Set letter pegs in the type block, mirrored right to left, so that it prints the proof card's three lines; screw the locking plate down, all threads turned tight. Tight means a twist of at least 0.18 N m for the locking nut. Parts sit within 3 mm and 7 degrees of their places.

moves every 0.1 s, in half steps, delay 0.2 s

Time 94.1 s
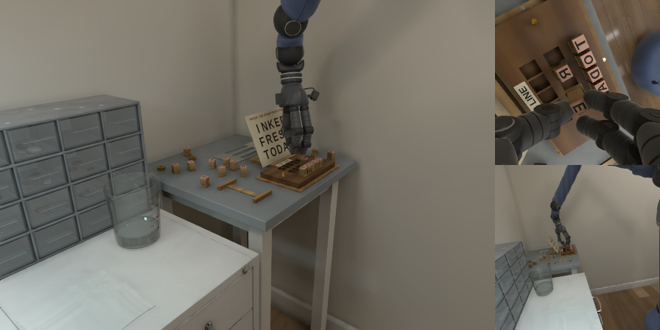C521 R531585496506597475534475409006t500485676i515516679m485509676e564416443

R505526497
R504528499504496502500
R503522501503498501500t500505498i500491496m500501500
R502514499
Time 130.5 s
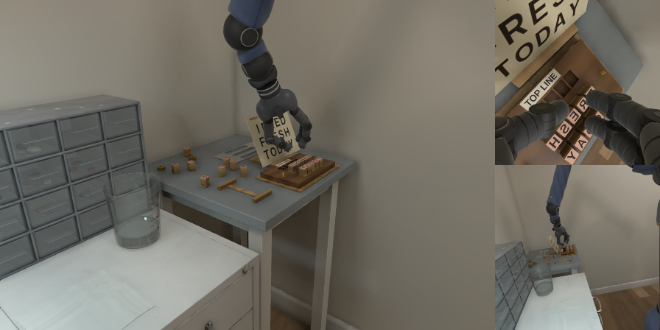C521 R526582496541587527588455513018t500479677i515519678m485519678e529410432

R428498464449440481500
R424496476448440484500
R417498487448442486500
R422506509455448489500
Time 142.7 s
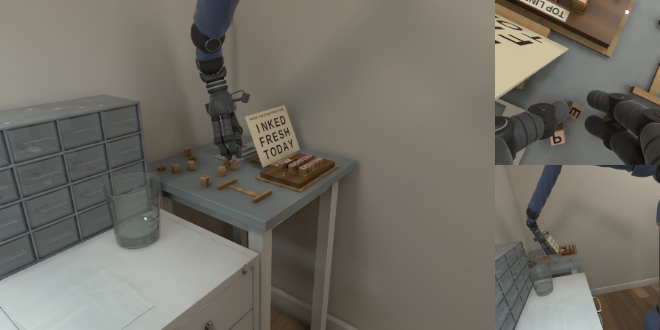C521 R487591503524596486470493405019t500478676i515520678m485520678e511429435

R504522499
R504522499
R503516501
R502506499
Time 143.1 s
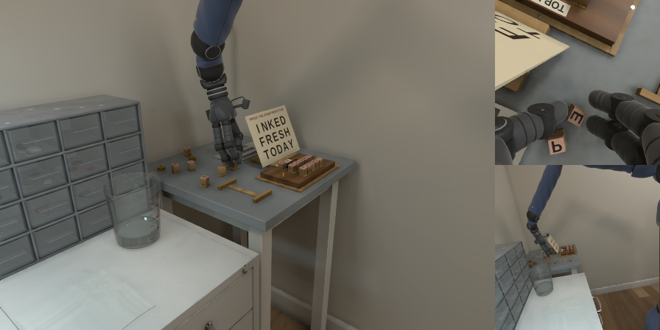C521 R488595504525596485470493405021t500478676i515521678m485521678e510432436

hold
hold
hold
hold
Rt500503500i500495500m500496500
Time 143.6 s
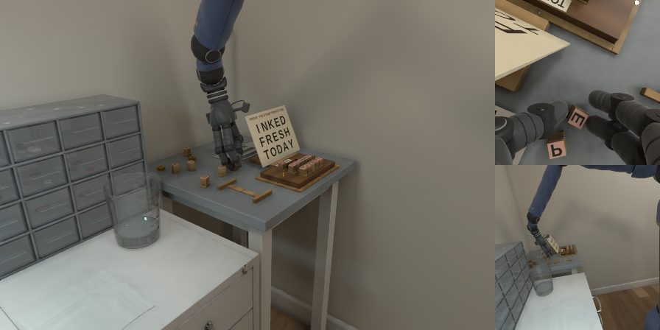C521 R488597504525596485470493405021t500478676i515521678m485521678e510434436

Rt500504500m500495500
Rt500504500i500494500m500495500
Rt500504501i500496500m500496500
Rt500504499i500496499m500496499
Rt500513494i500490495m500489495
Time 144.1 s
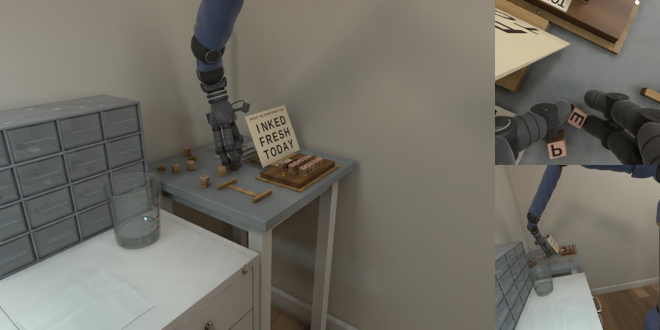C521 R488597504525596485470493405012t500482676i515516678m485517678e510434436

Rt500520490i500485493m500483493
R503490498t500515493i500490496m500485494
R503482498i500495498m500482493
R506468491501494502500t500511495i500498500
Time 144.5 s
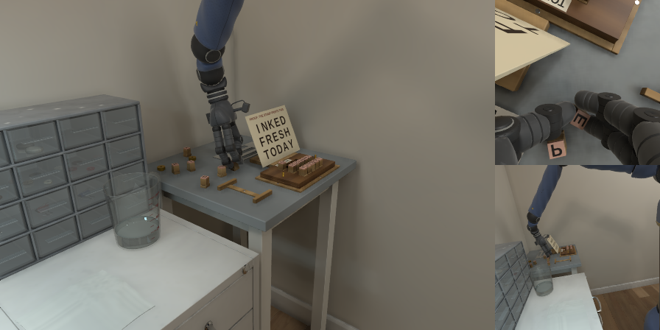C521 R488597504525596485470493405001t500488674i515504673m485517679e510434436

R509460485501486502500t500510496i500499500m500482493
R512470478501464502500t500509497i500500501e469474470
R515490471500444500500t500508497i500501501m500484494
R516504470500434500500t500507497i500502501m500486495
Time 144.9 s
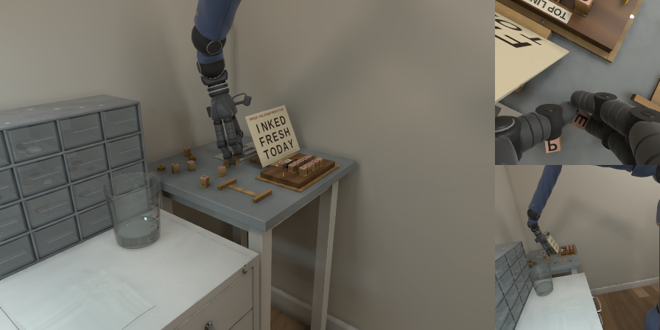C521 R489591502525596488477494403000t500487675i515502673m485517679e510428434

R517510472499436498500t500506498i500502501m500487496
R515516476499452498500t500505498i500503501m500488496
R515522478499470498500t500504499i500503501
R509518489t500503499i500503501m500489496
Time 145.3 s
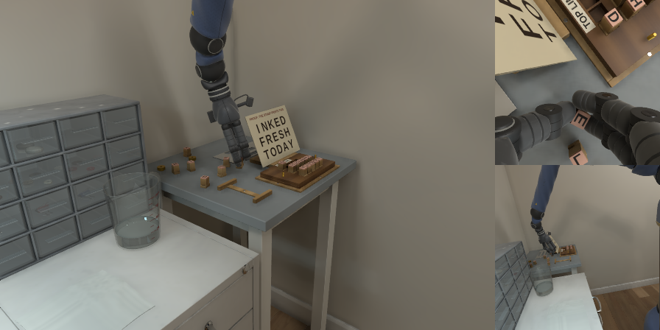C521 R492593496528596500523493403002t500487675i515504674m485517679e500422425

R504512495t500503499i500503501m500490496
R502504499t500503499
hold
Rm500490496
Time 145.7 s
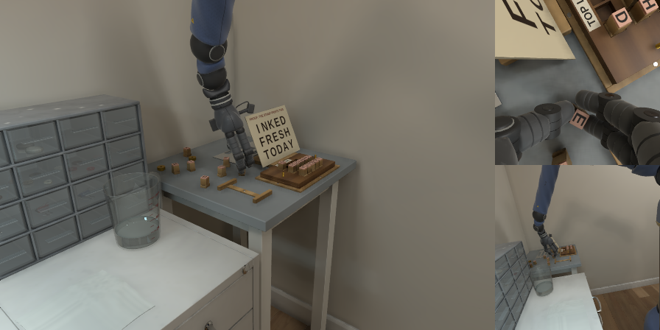C521 R493597494529596503531493405005t500485676i515507675m485516679e497423423

Rt500505498
Rt500504498m500493497
Rt500501499m500498499
Rt500499500i500501500m500501500
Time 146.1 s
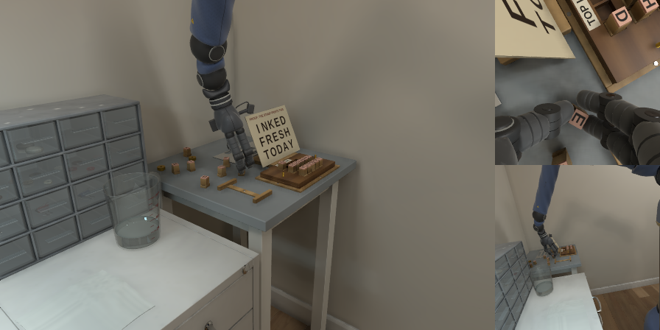C521 R493597494529596503531493405005t500485676i515508676m485516678e497424423

Rt500498500i500502500m500502500
Rt500497500i500504500m500503500
Rt500497500i500504500m500503500
Ri500505500m500502500
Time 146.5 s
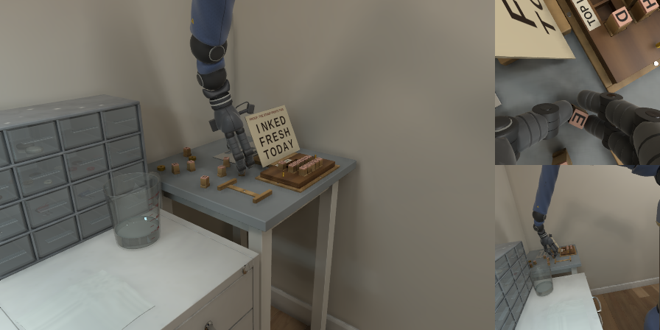C521 R493597494529596503531493405009t500483676i515509676m485518679e497424423

Ri500506501m500500499
Ri500505502m500499500
R502490499i500504502m500499500
R502482499501498502500t500499500i500503501
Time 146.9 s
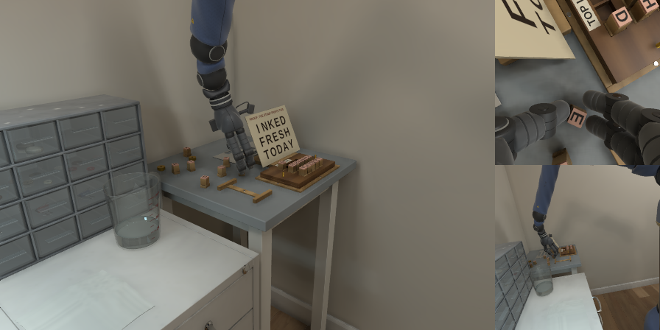C521 R493597494529596503531493405015t500480676i515515676m485520678e497424423

R503466498497498507500
R504456499494500513500
R506464501494500516500
R507482500494498516500
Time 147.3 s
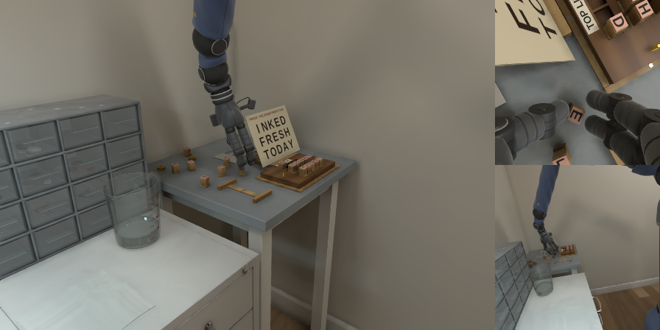C521 R493592494526597502532493406017t500479676i515519678m485519678e499420423

hold
R503498501498500504500
hold
hold
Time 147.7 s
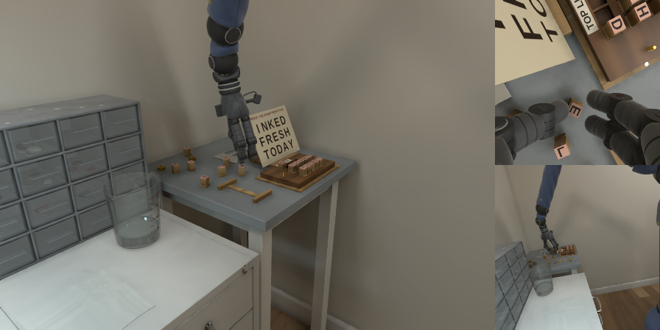C521 R493589494517599499534493406018t500479676i515519678m485519678e506415424

hold
hold
R503496498
R503494498
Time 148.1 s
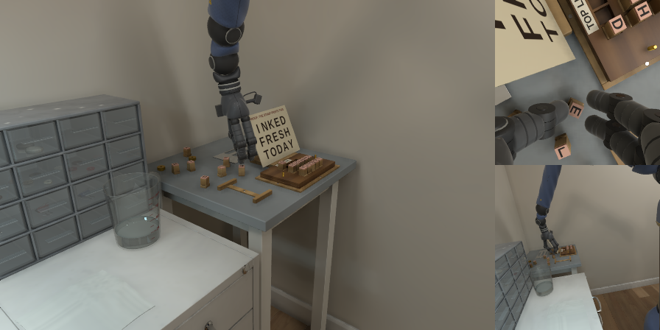C521 R494589495517599498533493406018t500479676i515519678m485519678e506415425

hold
hold
hold
R501516502500492500500t500498501i500502501m500502500e484532508
R501534502499484498500
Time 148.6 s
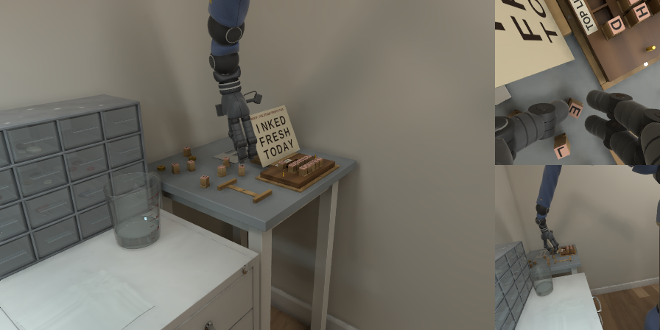C521 R494589494517599498533493406018t500479676i515519678m485519678e506415424

R502538499499488498500t500499500i500502500
R502528499
R502512499
hold
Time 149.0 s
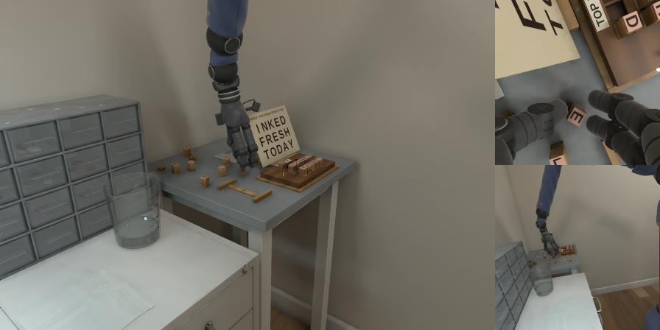C521 R494596495518598499540492409021t500478677i515521678m485521678e503420425

hold
R502496499
hold
hold
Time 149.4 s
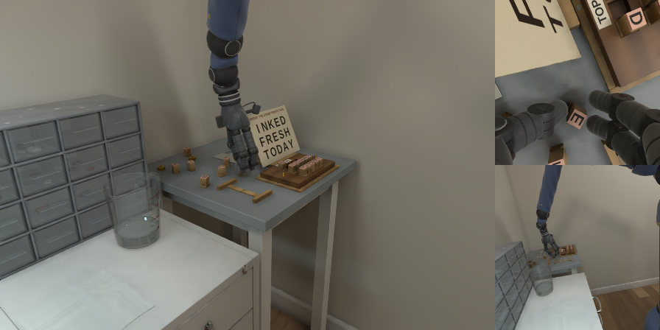C521 R494597495518598499540492409021t500478676i515521678m485521678e503421426

R502498499
R500498500
hold
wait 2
Rt500504500i500496500m500494500
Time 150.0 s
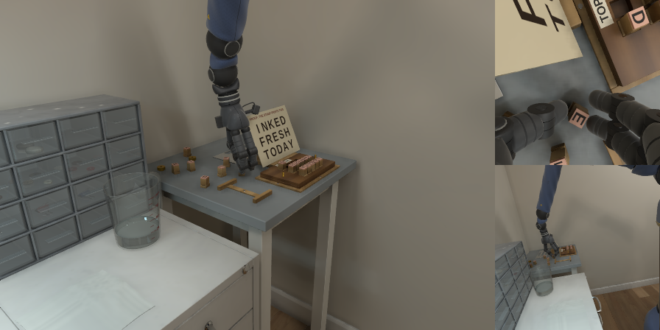C521 R493597495518598499540492409021t500478676i515521678m485521678e503421426

hold
Rt500504500i500496500m500494499
Rt500504500i500495500
Rt500504498i500497499m500496498
Rt500513494i500491496m500489495
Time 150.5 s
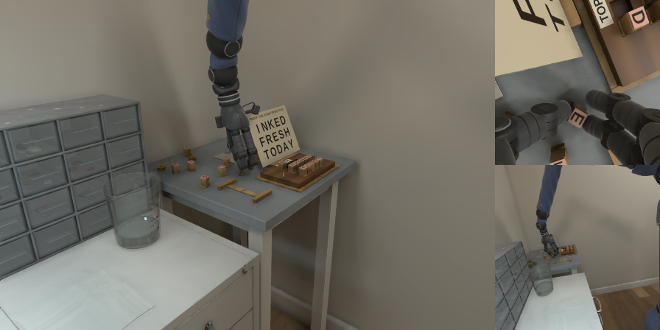C521 R493597495518598499540492409013t500482677i515517678m485516678e503421426

Rt500521489i500486493m500482492
Rt500520490i500487494m500480492
R503494498t500519491i500491496m500477491
R503486498m500475490
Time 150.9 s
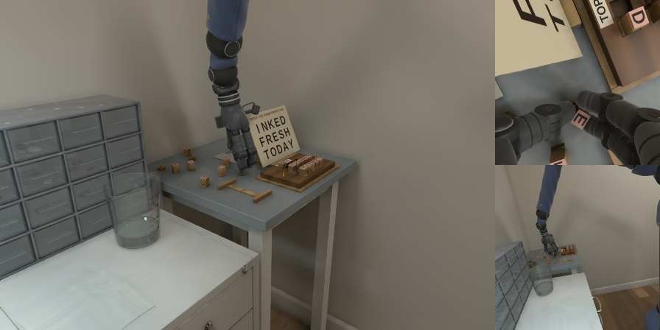C521 R493597495518598499540492409002t500487674i515505673m485517678e503421426

R503472498498498501500t500516493i500497499
R506456498498494501500t500514494i500498500
R522444493494480502500t500513495i500499501m500476490
R544442480487460502500t500512495i500500501m500479492
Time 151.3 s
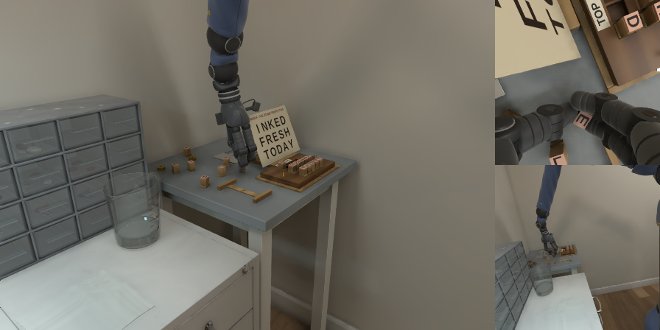C521 R493594495517598499541492409000t500489674i515502672m485518679e504419425

R563454475481444503500t500510496i500501501m500481493
R574476478477436505500t500508497i500503501m500483494
R577492493476432507500t500506497i500504501m500484494e493524512
R576498514475432509500t500505498i500505502m500486495e497540524
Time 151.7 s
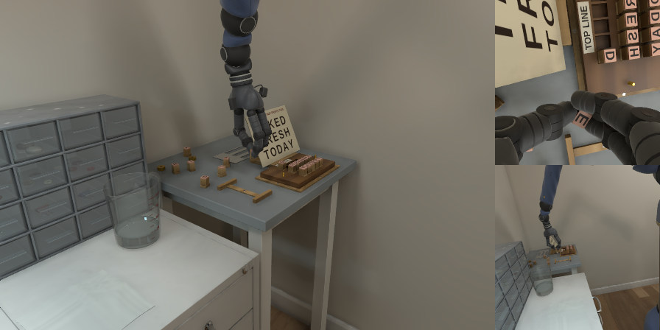C521 R503584491516599495568485428000t500488675i515503673m485518679e504411420

R571496532478436510500t500504499i500504502e506548534
R563498545481444508500m500485494
R551504545486458507500t500507498i500500501m500484494
R538512535492476506500t500507497m500487495
